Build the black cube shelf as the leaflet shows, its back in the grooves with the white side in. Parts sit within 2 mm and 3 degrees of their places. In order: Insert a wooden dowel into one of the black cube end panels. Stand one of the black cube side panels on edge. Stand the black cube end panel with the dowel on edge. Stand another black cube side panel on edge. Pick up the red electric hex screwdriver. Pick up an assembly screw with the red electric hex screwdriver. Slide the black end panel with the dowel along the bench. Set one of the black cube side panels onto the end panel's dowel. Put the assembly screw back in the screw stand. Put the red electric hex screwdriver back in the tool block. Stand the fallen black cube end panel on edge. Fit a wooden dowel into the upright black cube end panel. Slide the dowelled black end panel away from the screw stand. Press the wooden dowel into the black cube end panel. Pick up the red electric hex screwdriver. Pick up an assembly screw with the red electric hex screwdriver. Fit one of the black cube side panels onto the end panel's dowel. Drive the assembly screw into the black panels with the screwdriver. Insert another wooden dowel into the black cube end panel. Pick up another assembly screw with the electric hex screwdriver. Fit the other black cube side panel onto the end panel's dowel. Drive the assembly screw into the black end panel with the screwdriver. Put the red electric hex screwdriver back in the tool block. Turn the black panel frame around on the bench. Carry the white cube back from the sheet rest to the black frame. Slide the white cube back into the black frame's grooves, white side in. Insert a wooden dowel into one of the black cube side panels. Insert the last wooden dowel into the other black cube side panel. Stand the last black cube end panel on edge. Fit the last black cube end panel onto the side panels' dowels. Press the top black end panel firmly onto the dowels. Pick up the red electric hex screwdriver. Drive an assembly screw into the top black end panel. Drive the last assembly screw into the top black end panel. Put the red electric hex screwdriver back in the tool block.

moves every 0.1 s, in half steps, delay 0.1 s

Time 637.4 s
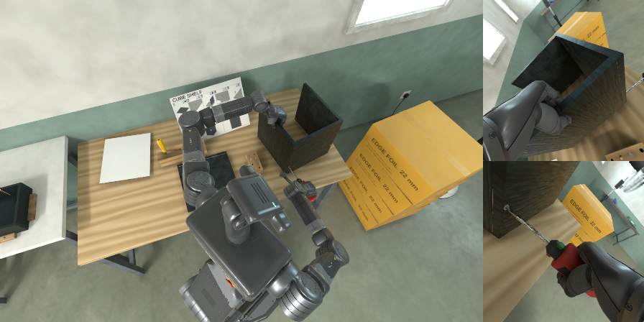C560 R577811382504600500584496554000t518539619i519553622m505543619r489546620l472560609e583759294 L541755449500600500406500467009t514469624i520445625m502447624r488449621l473449608e445714418

R501496493502500494500 L506498489
R502496494506500489500
R503496493506498489500
R506496489505498491500
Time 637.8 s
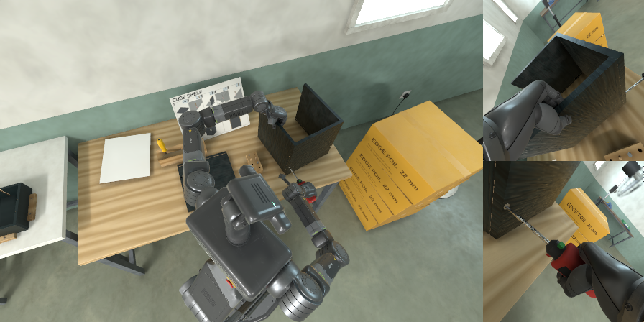C560 R578811381511599503584490554000t518540619i520552622m505543619r489546620l472560609e583759293 L542755449500600500405500467009t514469624i520445625m502447624r488449621l473449608e445714418

R507496485
R507496482r499500500 L505496494
R508496481
R509496482
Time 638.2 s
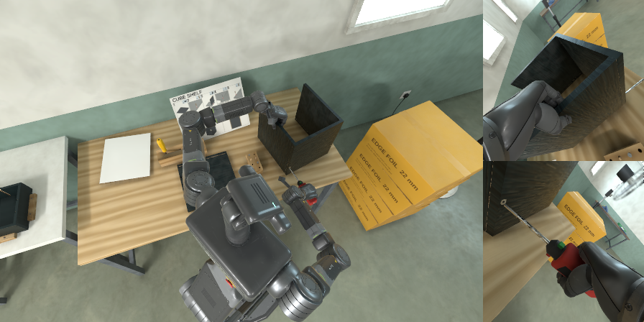C560 R579811379513599504583487554000t518540619i520552622m505543619r488546620l472560609e584760291 L542755449500600499405500468009t514469624i520445625m502447624r488449621l473449608e445714418

R508496483r500501500
hold
R501496493
Rr501497499l500497499
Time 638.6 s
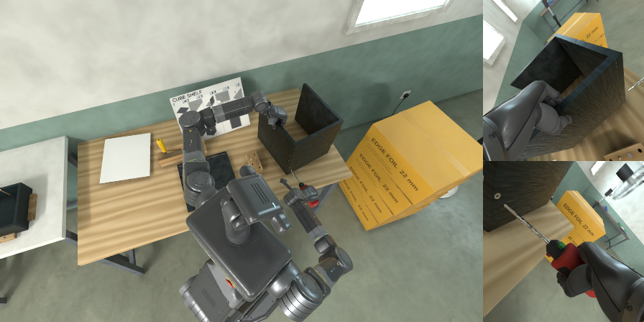C560 R580811377513599504583487554000t518540619i520552622m505543619r488547620l472560609e586760288 L542755449500600499405500468009t514469624i520445625m502447624r488450621l473449608e445714418

hold
hold
hold
Rt501527486r500499500
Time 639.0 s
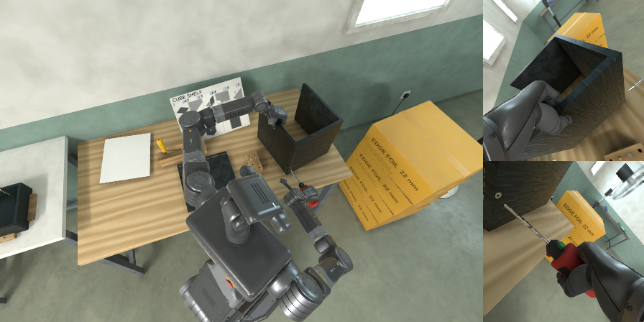C560 R580811376513599504583487554000t518540619i520552622m505543619r488546620l472559609e586760288 L542755449500600499405500467009t515469624i520445625m502447624r488450621l473449608e445714418

Lt505453473r500504498
hold
Rr500501500l500498500
hold
